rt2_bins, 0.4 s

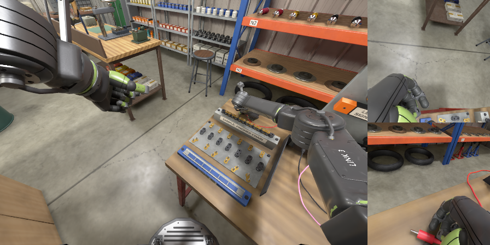R 674 -367 -4, 39 -2 -92, -4 -100 1, 11, tips 17 29 106, 18 65 108, 6 44 74, -10 40 66, -21 39 59. L 391 102 340, 37 -73 -57, -50 -68 54, 11, tips 18 -28 107, 18 -65 108, 7 -44 74, -10 -40 66, -22 -39 59. Base. Head 0 47. Camera 103 0 545, 68 0 -73, 0 -100 0

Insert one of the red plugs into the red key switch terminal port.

0 127 128 128 128 128 128 244 128 132 128 128 124 128 128 128 128 128 128 128 128 128 128 128 128 128 128 128 128 226 128 128 128 128 128 128 128 128 128 128 128 128 128 128 128 128 128 128 128 128
